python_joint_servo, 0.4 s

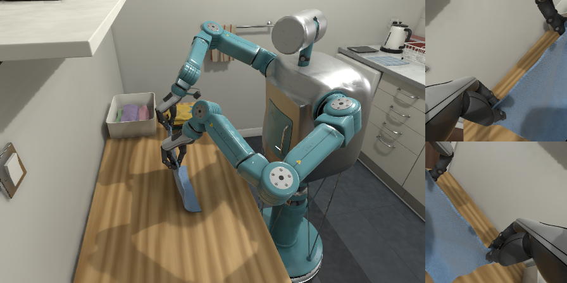R joints 126 31 -120 105 72 -55 74, 560 -119 230, -1 0 -100, 99 14 -1, 0, tips 17 40 125, 22 53 126, 4 44 125. L joints 77 30 -59 105 44 -92 51, 562 114 217, 0 0 -100, -99 14 0, 0, tips 16 -39 125, 21 -51 126, 4 -51 125. Torso joints 279. Base. Camera 613 806 772, -21 -80 -56, -97 25 0
right.servo_j([2.199, 0.543, -2.095, 1.833, 1.265, -0.956, 1.291])
right.gripper.move(0.000)
right.move_thumb(0.017, 0.040, 0.125)
right.move_index(0.022, 0.053, 0.126)
right.move_middle(0.004, 0.044, 0.125)
left.servo_j([1.336, 0.522, -1.022, 1.833, 0.774, -1.600, 0.897])
left.gripper.move(0.000)
left.move_thumb(0.016, -0.039, 0.125)
left.move_index(0.021, -0.051, 0.126)
left.move_middle(0.004, -0.051, 0.125)
torso.move(0.279)
base.move(0.000, 0.000, 0.000)

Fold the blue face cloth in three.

right.servo_j([2.134, 0.494, -2.117, 1.703, 1.258, -0.892, 1.242])
right.move_thumb(0.021, 0.082, 0.101)
right.move_index(0.018, 0.024, 0.110)
right.move_middle(0.006, 0.033, 0.117)
left.servo_j([1.322, 0.486, -1.039, 1.696, 0.741, -1.505, 0.834])
left.gripper.move(0.001)
left.move_thumb(0.021, -0.081, 0.100)
left.move_index(0.018, -0.023, 0.110)
left.move_middle(0.005, -0.037, 0.117)
